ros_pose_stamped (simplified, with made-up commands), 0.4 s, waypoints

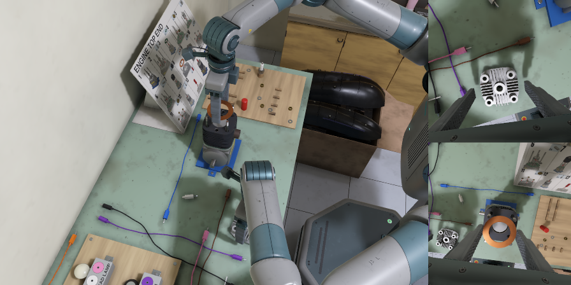R 657 28 1057, 0 0 -100, 1 -100 0, 74. L 502 257 867, 0 0 -100, -18 -98 0, 112. Base. Camera 466 737 1924, 16 -55 -82, -96 -29 0
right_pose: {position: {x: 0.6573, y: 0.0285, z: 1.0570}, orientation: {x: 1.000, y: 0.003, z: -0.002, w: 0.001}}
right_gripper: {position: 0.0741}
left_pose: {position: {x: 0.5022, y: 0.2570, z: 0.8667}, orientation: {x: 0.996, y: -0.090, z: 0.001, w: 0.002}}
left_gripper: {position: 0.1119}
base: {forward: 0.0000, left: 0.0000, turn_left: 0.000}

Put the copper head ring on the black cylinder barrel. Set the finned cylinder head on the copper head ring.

right_pose: {position: {x: 0.6574, y: 0.0274, z: 1.0444}, orientation: {x: 1.000, y: 0.003, z: 0.007, w: 0.002}}
right_gripper: {position: 0.0642}
left_pose: {position: {x: 0.5011, y: 0.2566, z: 0.8363}, orientation: {x: 0.996, y: -0.090, z: 0.001, w: 0.002}}
left_gripper: {position: 0.1039}
